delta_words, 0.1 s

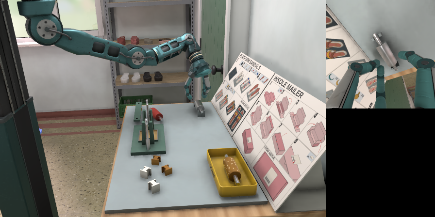R 161 419 1211, 12 99 0, -51 6 86, 34, tips 0 -10 152, 48 28 152, -9 5 152. Base. Camera 1413, -1 37 93, 100 4 0

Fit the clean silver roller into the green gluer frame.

R right 7 up 1 away 3 ccw 2 tipright 3 open 1t500500500i500500500m500500500
